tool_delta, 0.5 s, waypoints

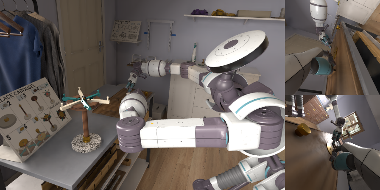R -112 616 1593, -51 83 -23, 0 -27 -96, 0, tips 44 96 117, 40 136 149, 7 49 80. L -123 620 1315, -63 73 26, -9 26 -96, 0, tips 45 -96 117, 40 -136 150, 7 -49 81. Base. Camera 1469, 1 37 93, 100 -4 0

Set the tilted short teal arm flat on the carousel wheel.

R513497523500500500500t500500500i500500500m500500500 L512502512500500500500t500500500i500500500m500500500 B500500500
